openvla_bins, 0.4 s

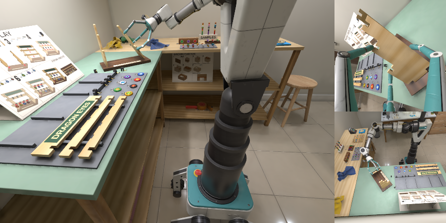R -230 -449 986, -75 66 -4, 42 52 75, 120, tips 0 -63 200, 60 37 200, -58 34 200. Base. Camera 1143, -5 -82 -58

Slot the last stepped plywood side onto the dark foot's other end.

144 120 132 110 109 155 153 128 128 128 128 128 128 128 128 128 128 128 128
